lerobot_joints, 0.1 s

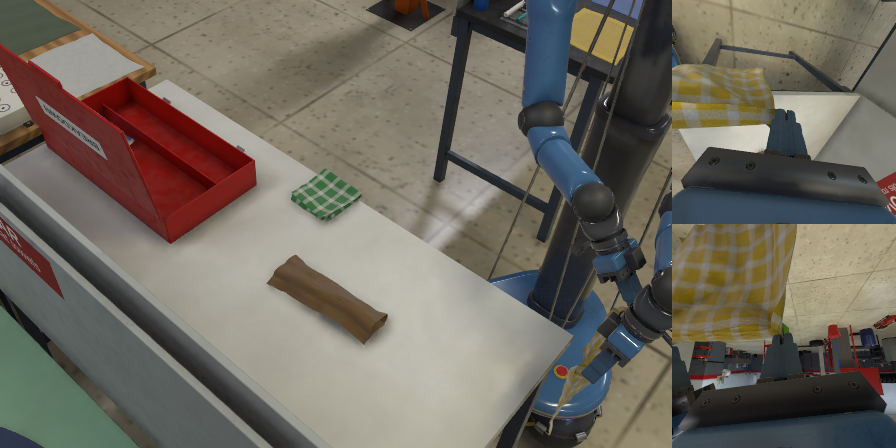R joints -47 17 88 26 -66 -45, 419 282 212, 12 72 -68, -99 5 -13, 3. L joints 15 22 91 16 -95 -100, 622 294 216, 36 -19 -91, 93 4 36, 2. Torso joints 827. Base. Camera 1457 400 1305, -52 -46 -72, -68 74 3
{"right_j1.pos": -47.3, "right_j2.pos": 17.2, "right_j3.pos": 88.2, "right_j4.pos": 25.8, "right_j5.pos": -65.9, "right_j6.pos": -45.1, "right_grip.pos": 3, "left_j1.pos": 14.7, "left_j2.pos": 22.0, "left_j3.pos": 91.2, "left_j4.pos": 16.1, "left_j5.pos": -94.9, "left_j6.pos": -100.4, "left_grip.pos": 2, "t1.pos": 827.5, "forward.pos": 0.0, "left.pos": 0.0, "turn_left.pos": 0.0}

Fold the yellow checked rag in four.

{"right_j1.pos": -47.3, "right_j2.pos": 17.1, "right_j3.pos": 88.4, "right_j4.pos": 25.8, "right_j5.pos": -66.0, "right_j6.pos": -45.1, "right_grip.pos": 6, "left_j1.pos": 14.5, "left_j2.pos": 22.0, "left_j3.pos": 91.2, "left_j4.pos": 16.1, "left_j5.pos": -94.7, "left_j6.pos": -100.2, "left_grip.pos": 1, "t1.pos": 827.5, "forward.pos": 0.0, "left.pos": 0.0, "turn_left.pos": 0.0}
